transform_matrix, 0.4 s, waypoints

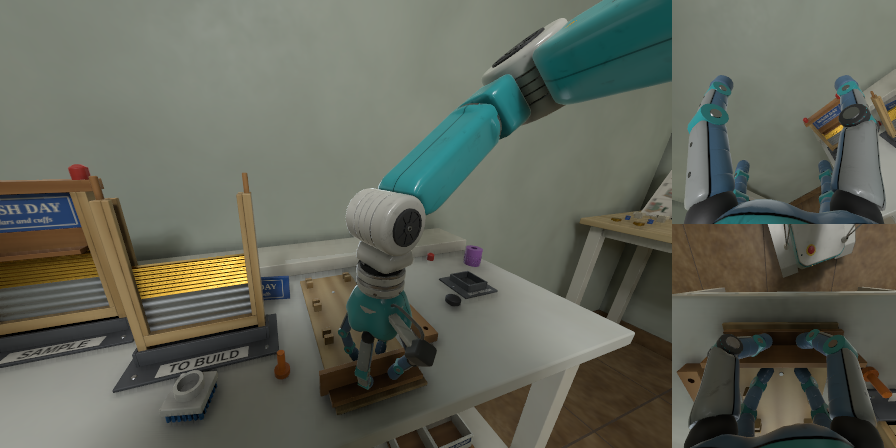R 328 -240 32, 0 0 -100, 89 46 0, 39, tips 0 -26 123, 26 0 123, 0 26 123, -26 0 123. L 388 323 533, 93 -36 -7, -36 -93 8, 126, tips 0 73 123, 73 0 123, 0 -73 123, -73 0 123. Base. Head -34 17. Camera 153 -53 318, 79 -54 -30, -57 -82 0
right matrix: -0.458 0.889 -0.001 0.328 0.889 0.458 0.000 -0.240 0.000 -0.001 -1.000 0.032; gripper: 0.039; thumb: 0.000 -0.026 0.123; index: 0.026 0.000 0.123; middle: 0.000 0.026 0.123; ring: -0.026 0.000 0.123
left matrix: 0.094 -0.355 0.930 0.388 0.048 -0.932 -0.361 0.323 0.994 0.078 -0.071 0.533; gripper: 0.126; thumb: 0.000 0.073 0.123; index: 0.073 0.000 0.123; middle: 0.000 -0.073 0.123; ring: -0.073 0.000 0.123
base: 0.000 0.000 0.000
head: -0.601 0.300

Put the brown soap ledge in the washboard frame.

right gripper: 0.027; thumb: 0.000 -0.020 0.123; index: 0.021 0.000 0.123; middle: 0.000 0.019 0.123; ring: -0.019 0.000 0.123
left matrix: 0.093 -0.355 0.930 0.388 0.047 -0.932 -0.361 0.323 0.994 0.078 -0.070 0.533
